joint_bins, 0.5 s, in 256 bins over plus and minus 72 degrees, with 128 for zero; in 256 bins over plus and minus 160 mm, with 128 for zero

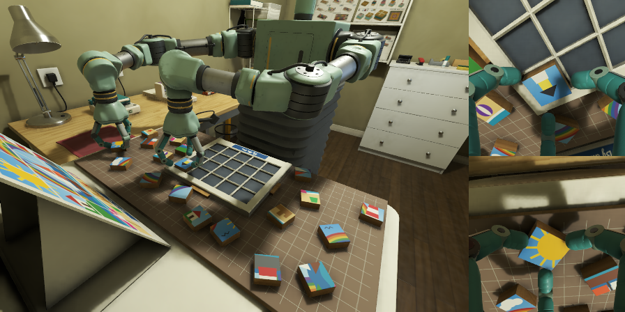R joints 83 41 -88 72 -126 104 29, 589 -320 27, -1 1 -100, -86 51 2, 46, tips 0 -31 136, 28 14 133, -28 14 133. L joints 80 1 -82 73 -140 115 126, 527 -63 49, 0 -2 -100, -6 100 -2, 62, tips 0 38 139, 36 -18 142, -35 -18 141. Torso joints 303. Base. Camera 845 359 377, -68 -52 -52, -63 78 4

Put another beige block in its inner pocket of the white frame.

136 127 126 133 128 136 128 56 128 128 128 128 128 128 128 128 128 132 148 126 140 135 127 108 142 128 132 130 128 127 128 125 126 129 128 128 128 128
